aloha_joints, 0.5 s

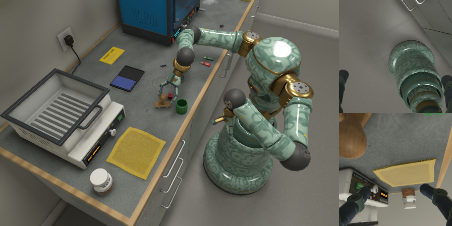R joints 108 28 -77 96 72 -73 -51, 527 -1 954, 58 33 -74, -50 86 0, 46, tips 0 -29 97, 0 28 97. L joints 101 56 -63 118 103 -113 154, 363 188 917, 0 0 -100, 0 -100 0, 83, tips 0 50 96, 0 -49 97. Torso joints 210. Camera 699 569 1629, -19 -58 -79, -95 32 -1
[1.756, 0.983, -1.106, 2.053, 1.800, -1.980, 2.690, 1.00, 0.000, 0.050, 0.096, 0.000, -0.049, 0.097, 1.887, 0.497, -1.344, 1.671, 1.259, -1.267, -0.884, 0.56, 0.000, -0.029, 0.097, 0.000, 0.028, 0.097, 0.210]

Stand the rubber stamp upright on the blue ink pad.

[1.756, 0.983, -1.107, 2.053, 1.800, -1.980, 2.689, 1.00, 0.000, 0.050, 0.096, 0.000, -0.049, 0.097, 1.899, 0.671, -1.329, 1.900, 1.227, -1.371, -0.696, 0.56, 0.000, -0.029, 0.097, 0.000, 0.028, 0.096, 0.210]
